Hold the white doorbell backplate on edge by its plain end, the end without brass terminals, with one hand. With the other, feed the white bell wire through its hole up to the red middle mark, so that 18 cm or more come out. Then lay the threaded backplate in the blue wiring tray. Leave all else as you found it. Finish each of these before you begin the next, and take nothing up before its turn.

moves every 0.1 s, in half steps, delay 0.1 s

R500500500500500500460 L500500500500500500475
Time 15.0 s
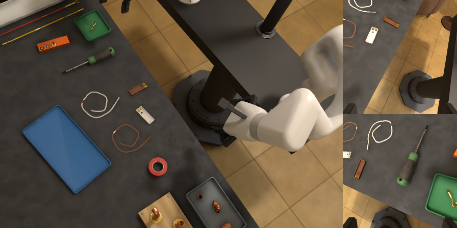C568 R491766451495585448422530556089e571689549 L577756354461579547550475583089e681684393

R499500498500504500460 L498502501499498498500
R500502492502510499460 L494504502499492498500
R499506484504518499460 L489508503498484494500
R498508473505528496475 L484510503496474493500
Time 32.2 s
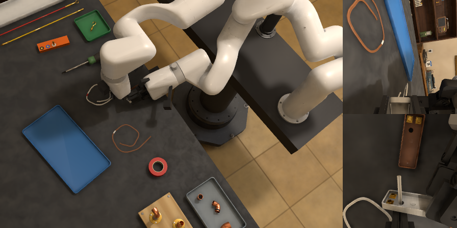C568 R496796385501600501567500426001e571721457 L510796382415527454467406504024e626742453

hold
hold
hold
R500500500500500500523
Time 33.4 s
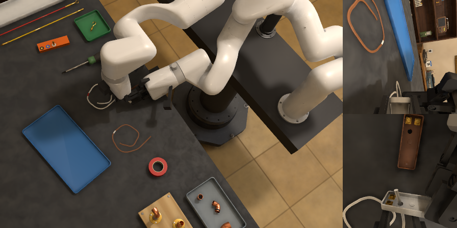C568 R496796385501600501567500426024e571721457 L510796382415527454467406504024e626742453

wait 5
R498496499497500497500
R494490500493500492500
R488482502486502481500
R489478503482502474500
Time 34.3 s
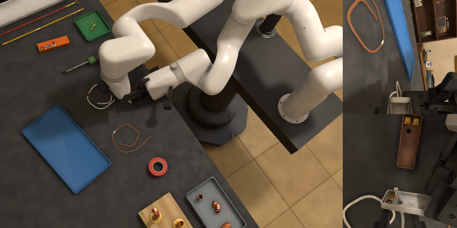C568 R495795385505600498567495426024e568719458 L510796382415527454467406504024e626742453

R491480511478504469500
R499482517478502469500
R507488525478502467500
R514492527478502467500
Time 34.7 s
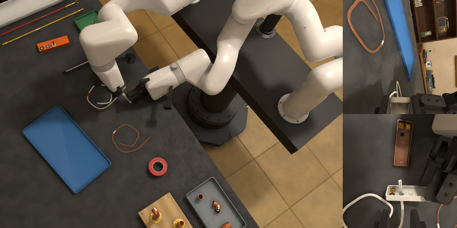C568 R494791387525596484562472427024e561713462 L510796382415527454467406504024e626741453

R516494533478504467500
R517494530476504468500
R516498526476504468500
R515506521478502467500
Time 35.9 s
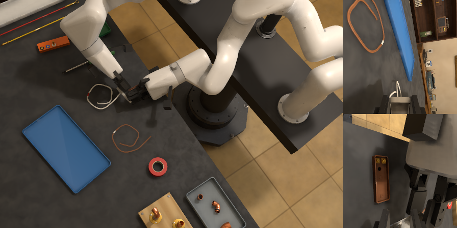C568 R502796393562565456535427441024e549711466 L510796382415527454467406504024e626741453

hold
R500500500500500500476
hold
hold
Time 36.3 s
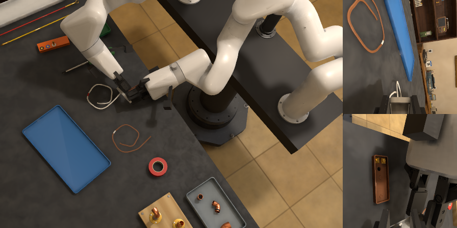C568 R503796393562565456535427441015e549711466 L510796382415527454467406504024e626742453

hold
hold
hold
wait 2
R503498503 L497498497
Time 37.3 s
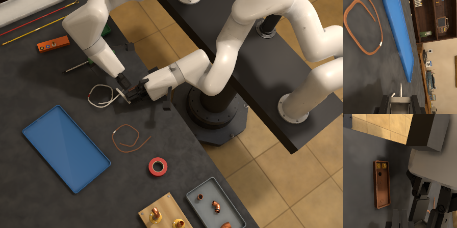C568 R504796395562565456535427441001e550710467 L509795381415527454467406504024e625741452

R519494530 L489488478
R523494529 L489488478
R523494529 L488488481
R521492527e520480517 L488488481
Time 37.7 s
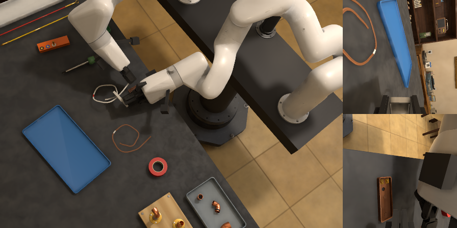C568 R508795400562565456535427441001e553705470 L507793377415527454467406504024e622739449

R519492528 L488488481
R523492527 L489488478
R521492527 L489488478
R521494529 L489490478
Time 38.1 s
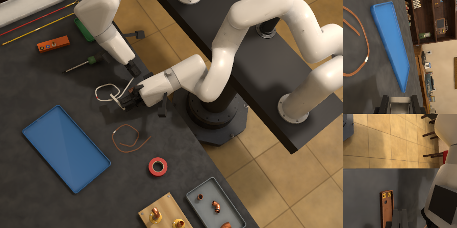C568 R512793406562565456535427441001e557701474 L504790373415527454467406504024e619736445

R521494529 L488488481
R521494527 L489490483
R520494523 L490490482
R514494519 L493492483
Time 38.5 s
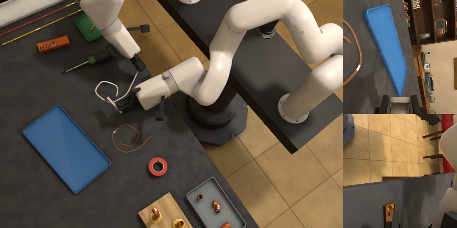C568 R516792411561565456535427441001e559696480 L502788369415527454467406504024e617734442

R508496514 L495494491
hold
L499500498
R500500500
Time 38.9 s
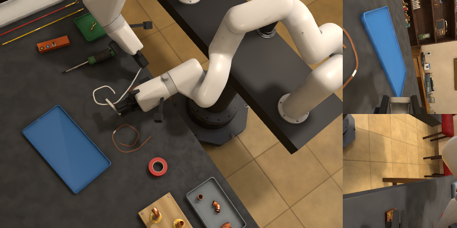C568 R518791414562565456535427441001e560694483 L501787367415527454467406504024e615733440

hold
hold
hold
hold
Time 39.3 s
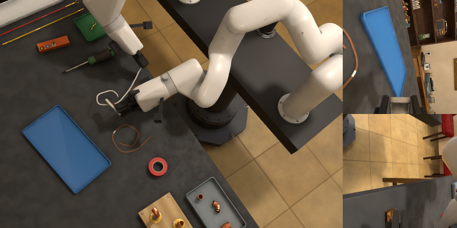C568 R518791414562565456535427441001e560694483 L501787367415527454467406504024e615733440

hold
hold
hold
hold
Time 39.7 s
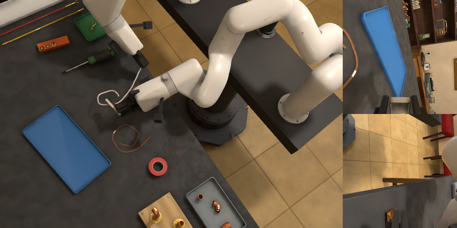C568 R518791414562565456535427441001e560694483 L501787367415527454467406504024e615733440

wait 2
R500500500500500500540
R500500500500500500540
R500500500500500500540
R500500500500500500539
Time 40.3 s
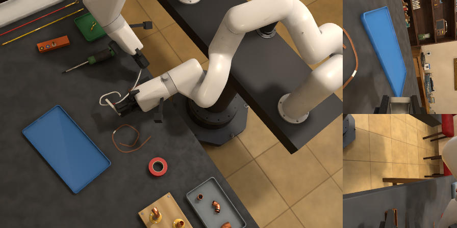C568 R518791414562565456535427441030e560694483 L501787367415527454467406504024e615733440

hold
hold
hold
L498494499500498500500
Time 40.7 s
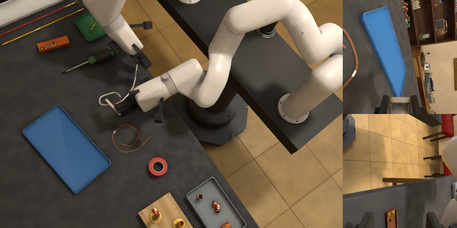C568 R518791414562565456535427441060e560694483 L501787367415527454467406504024e615733440

R498498501 L494488495500496500500
R495494504 L488472493502492501500
R490488507 L482462489502488501500
R484482511 L472444483502484501500
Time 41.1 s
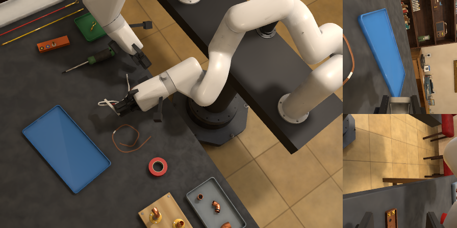C568 R518791414562565456535427441060e560694483 L500785366416527452467406503024e616733440

R479478515 L465436479502482501500
R476474518e495498506 L454428472505478503500
R473472521 L447432468505476503500
R474474518 L439440462503476503500
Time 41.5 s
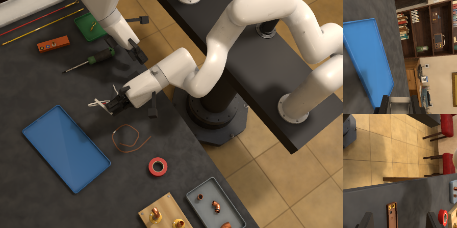C568 R514787417561565456535427441060e558693485 L493773362422527443469405497024e616731440

R477476515 L433450457503476503500
R483482511 L427464451503478503500e451550462
R490488507 L424476448501478504500e444552446
L428492448501480504500
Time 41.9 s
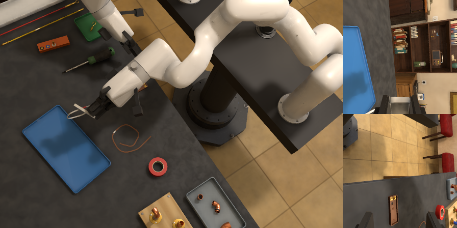C568 R509782420561565456535427441060e557692487 L480763354432528433472405490024e610739436

L435502450501484504500
R500500500 L448512453501488504500
L462524455501490502500
L480536460502494501500
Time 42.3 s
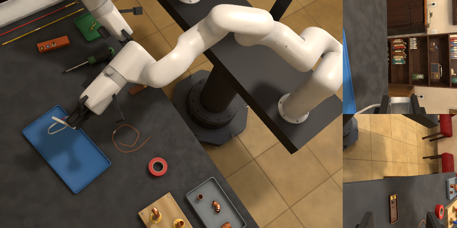C568 R509781420561565456535427441060e557692487 L468762344440527425476404485024e600748422

L494546464504496499500
L512556463506498498500
L519560465508500498500
L528560467511500497500
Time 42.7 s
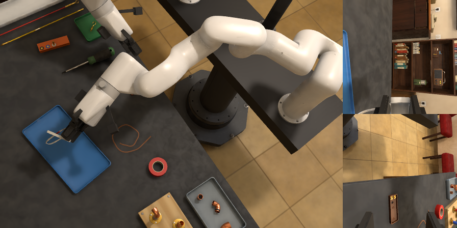C568 R509781420562565456535427441060e557692487 L466770336442529423476405482024e597752416

L528558467513500494500
L528556469515500494500
L526556469517500493500
L524554470519500492500
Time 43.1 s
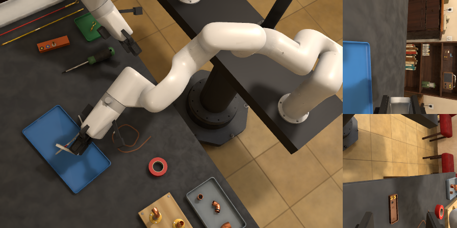C568 R509781420562565456535427441060e557692487 L472783329444538427473408473024e596750414

L521548473518500490500
L515546481520500490500
L511544486521500492500
L507538489521500494500
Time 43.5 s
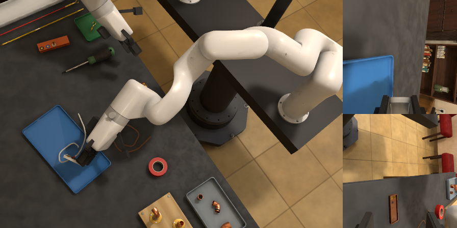C568 R509781420562565456535427441060e557692487 L475792325446549431468413463024e596746411

L506532492519500494500
L503524497515500495500
L501520498513500494500
L501516498509500495500
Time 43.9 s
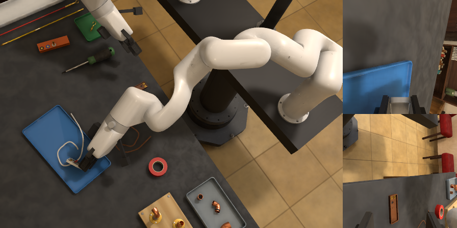C568 R509781420562565456535427441060e557692487 L476799323448559438465419452024e595742405

L499506498506500498500
hold
hold
L501502498
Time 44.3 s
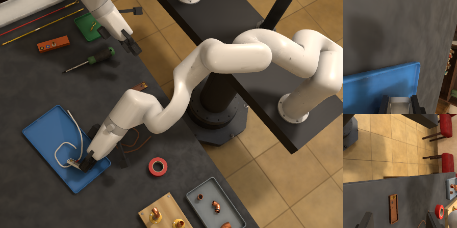C568 R509781420562565456535427441060e557692487 L476801323449563441463422449024e595742403

hold
hold
hold
L500498500500500500510
L500496500
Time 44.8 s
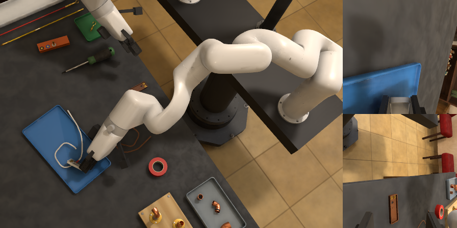C568 R509781420562565456535427441060e557692487 L477801323449563441464422449024e595742403

hold
L500496500
L502498501
L503494503
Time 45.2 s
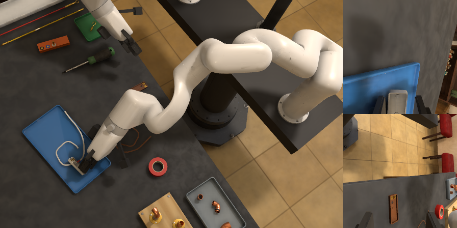C568 R509781420562565456535427441060e557692487 L477800323449563441463422449034e595741403

L510486512
L516472520500500500536
L523448529
L526428532
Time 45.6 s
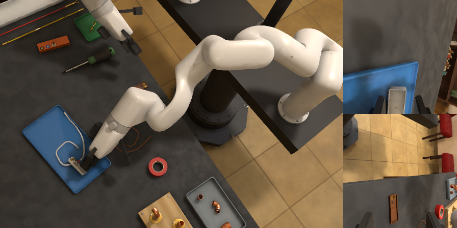C568 R509781420562565456535427441060e557692487 L478798325449563441464422449036e597738405

L528410531
L526408530
L521428523
L513448515
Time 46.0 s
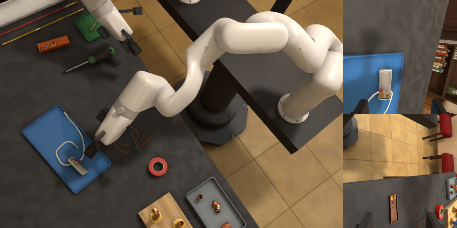C568 R509781420562565456535427441060e557692487 L484780332449562441464422449070e604724414

L508478506
hold
L500498500
hold
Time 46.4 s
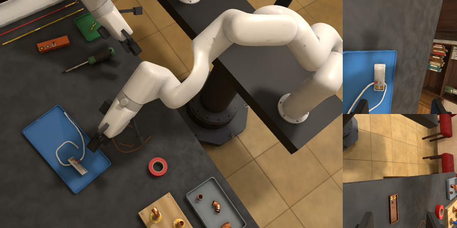C568 R509781420562565456535427441060e557692487 L486775333449563441464422449070e606722415

hold
hold
hold
hold
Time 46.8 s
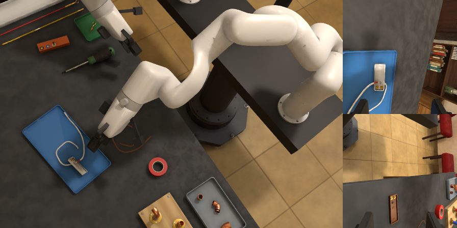C568 R509781420562565456535427441060e557692487 L485775333449563441463422449070e605722415

hold
hold
hold
hold
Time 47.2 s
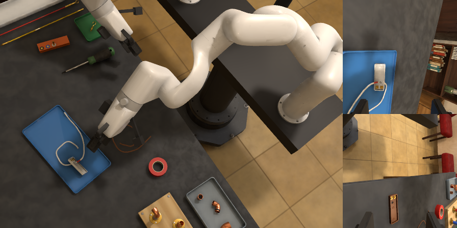C568 R509781420562565456535427441060e557692487 L485775333449563441463422449070e605722415

hold
hold
hold
hold
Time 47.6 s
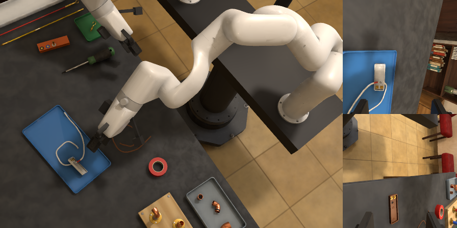C568 R509781420562565456535427441060e557692487 L485775333449563441463422449070e605722415

done
